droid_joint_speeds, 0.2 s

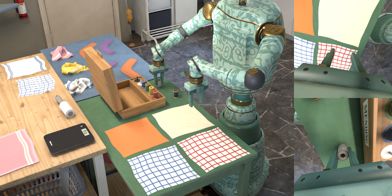R joints 13 53 -27 110 84 -107 -24, 368 -350 838, 2 0 -100, 100 0 2, 30. L joints 79 37 -87 110 111 -108 18, 418 142 968, -1 0 -100, -100 -1 1, 51. Torso joints 381. Base. Camera 1296 1447 1966, -36 -77 -52, -89 45 -5

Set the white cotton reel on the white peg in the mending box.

[0.13, 0.23, 0.01, 0.27, 0.38, -0.22, 0.29, 0.82, 0.00, 0.00, 0.00, 0.00, 0.00, 0.00, 0.00, 0.54, 0.000, 0.000, 0.000, 0.00]
